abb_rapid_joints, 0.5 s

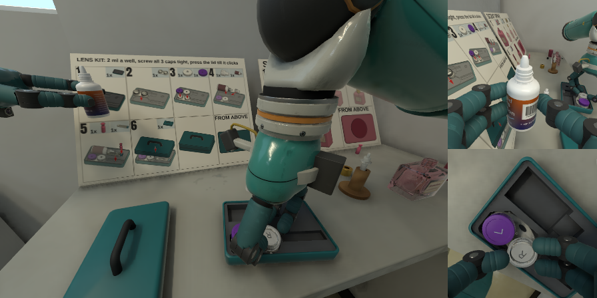R joints 64 47 -56 135 68 -104 150, 304 -111 28, 0 0 -100, 54 -84 0, 22, tips 0 -21 130, 12 17 131, -12 19 131. L joints 107 75 -120 95 -150 -54 -42, 501 131 184, 6 -98 -18, -100 -6 -1, 26, tips 0 22 145, 12 -21 146, -12 -21 146. Torso joints 445. Base. Head -14 26. Camera 194 -23 217, 87 -22 -44, -25 -97 0
T_ROB_R: MoveAbsJ [64.4,46.7,-56.4,135.0,67.6,-104.0,150.3], vmax, fine, tool0;
T_ROB_R: g_MoveTo 21.7;
T_ROB_R: Set_thumb [0.0,-20.8,129.8];
T_ROB_R: Set_index [11.5,17.4,131.3];
T_ROB_R: Set_middle [-11.5,18.6,131.1];
T_ROB_L: MoveAbsJ [106.8,74.5,-119.6,95.0,-149.6,-54.3,-42.1], vmax, fine, tool0;
T_ROB_L: g_MoveTo 25.7;
T_ROB_L: Set_thumb [0.0,21.7,145.0];
T_ROB_L: Set_index [11.5,-21.1,146.3];
T_ROB_L: Set_middle [-11.5,-21.0,146.3];
Set_torso [445.2];
Set_base [0.0,0.0,0.0];
Set_head [-14.2,25.8];

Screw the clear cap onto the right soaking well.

T_ROB_R: MoveAbsJ [64.3,46.7,-56.4,134.9,67.5,-103.9,150.3], vmax, fine, tool0;
T_ROB_R: g_MoveTo 25.9;
T_ROB_R: Set_thumb [0.0,-23.9,129.9];
T_ROB_R: Set_index [11.5,20.3,131.3];
T_ROB_R: Set_middle [-11.5,21.5,131.2];
T_ROB_L: MoveAbsJ [106.8,74.5,-119.6,94.9,-149.6,-54.3,-42.1], vmax, fine, tool0;
T_ROB_L: g_MoveTo 11.2;
T_ROB_L: Set_thumb [0.0,9.4,140.6];
T_ROB_L: Set_index [11.5,-13.0,144.3];
T_ROB_L: Set_middle [-11.5,-10.2,142.7];
Set_head [-14.3,25.7];
